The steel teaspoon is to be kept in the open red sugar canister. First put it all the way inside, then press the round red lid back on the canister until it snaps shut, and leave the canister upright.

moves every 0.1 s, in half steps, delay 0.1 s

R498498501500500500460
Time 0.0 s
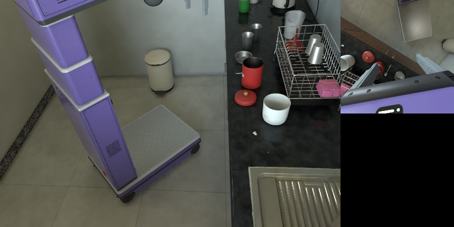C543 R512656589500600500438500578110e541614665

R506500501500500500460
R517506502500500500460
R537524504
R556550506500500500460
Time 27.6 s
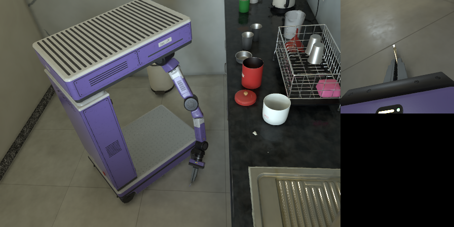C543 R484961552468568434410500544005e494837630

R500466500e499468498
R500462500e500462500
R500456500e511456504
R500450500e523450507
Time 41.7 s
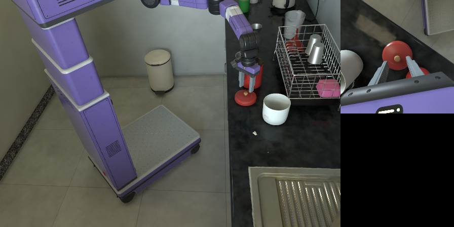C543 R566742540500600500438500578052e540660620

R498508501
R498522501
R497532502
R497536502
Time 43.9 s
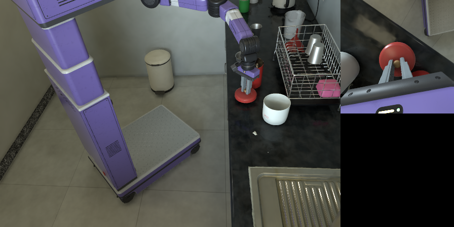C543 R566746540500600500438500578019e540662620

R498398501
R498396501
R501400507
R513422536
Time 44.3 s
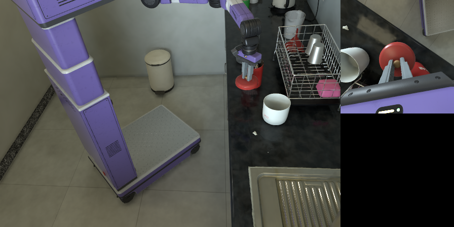C543 R566724541500600500438500578019e541650622

R527448566
R536474584500500500500
R535492589
R536502587
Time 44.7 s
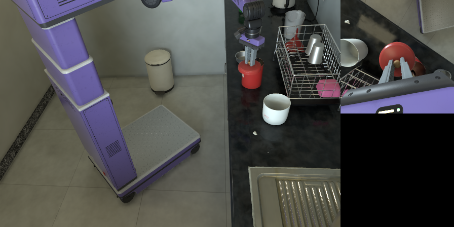C543 R572712553500600500438500578019e545643634

R532506579
R523506558
R514502537
R505498516
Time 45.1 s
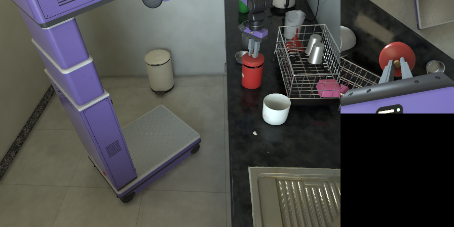C543 R579714570500600500438500578019e548643649

R501498504
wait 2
R498496501
hold
R497502500
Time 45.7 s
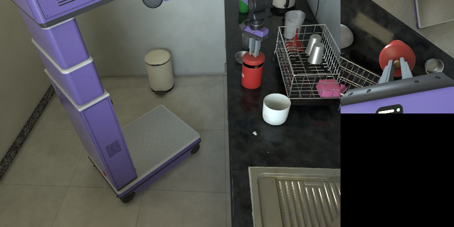C543 R580714572500600500438500578019e549643651

R497512500
R498518501
R498520501
R497522500
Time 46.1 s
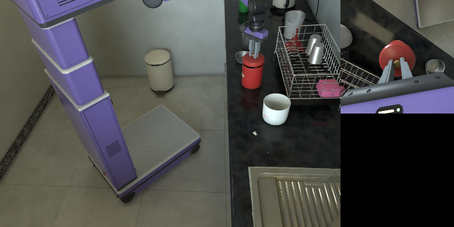C543 R580717572500600500438500578019e549644651

R497522500
R498524501
R498524501
R497520502
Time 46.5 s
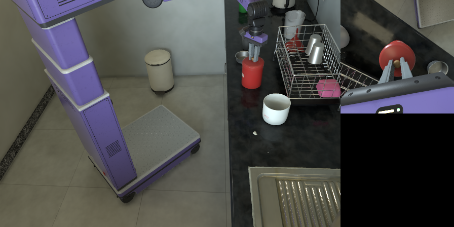C543 R580723572500600500438500578019e549647651

R498522501
R498522501500500500517
hold
hold
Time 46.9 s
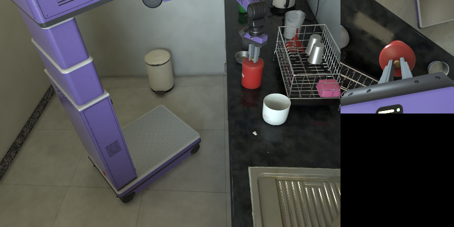C543 R580723571501600499438501578025e549647651

R493524508
hold
R493524508
hold
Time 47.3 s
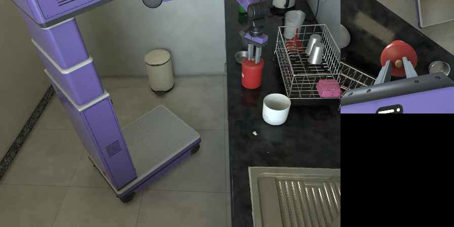C543 R580723571501600499438501578033e549647651

hold
R493514508
R493500508501500502540
R493472508501500502540
R492442506500500500540
R480424513500500500540
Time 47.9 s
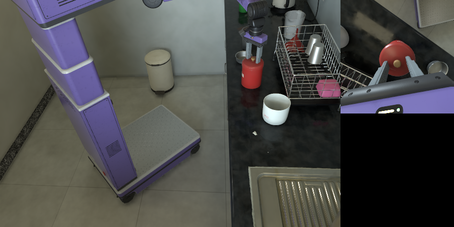C543 R580721572500600500438500578061e549646651

R466424525500500500531
R460436530e494452541
R458448531
R467464523
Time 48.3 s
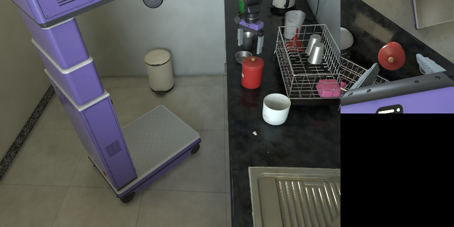C543 R574705576501600500438501578110e548636658

R478480515
R491490507
hold
R497498500
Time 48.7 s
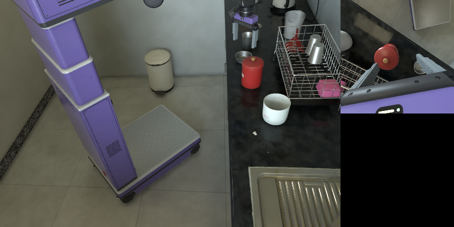C543 R569700580500600500438500578110e547632663

hold
hold
R498498501
hold
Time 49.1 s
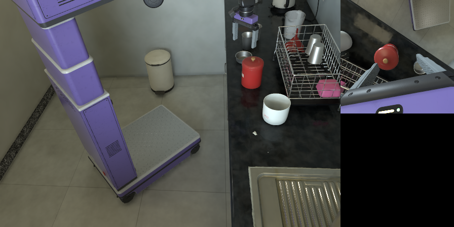C543 R569700580500600500438500578110e547632663

hold
hold
hold
hold
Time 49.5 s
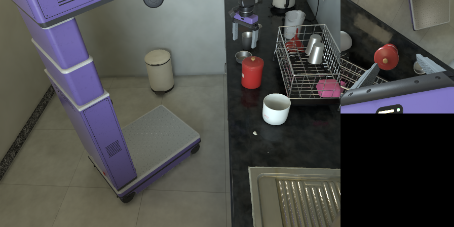C543 R569701580500600500438500578110e547632663

hold
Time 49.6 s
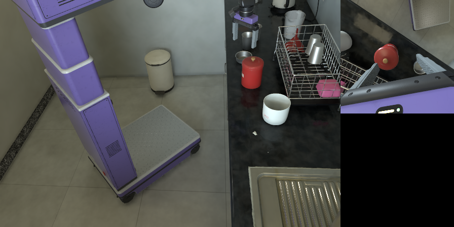C543 R569701580500600500438500578110e547632663

hold
hold
hold
hold
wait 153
done
